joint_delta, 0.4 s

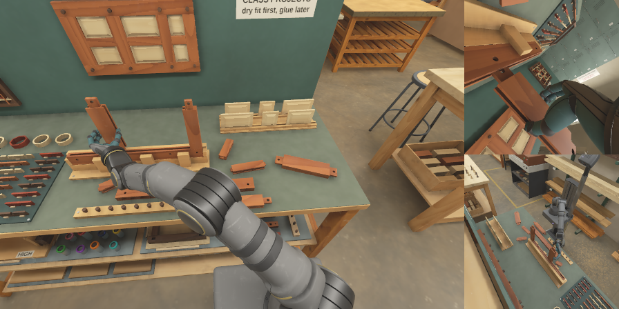R joints -52 50 -1 73 25 -36 -113, 556 502 1036, 100 1 4, -1 100 -4, 42, tips 14 11 104, 21 66 105, 5 65 105. Torso joints 523. Base. Head -5 48. Camera 18 153 1493, 67 -6 -74, -9 -100 0

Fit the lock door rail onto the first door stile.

R501508500498496495505485t501514498i499493499m500493499 B500500500 E499500
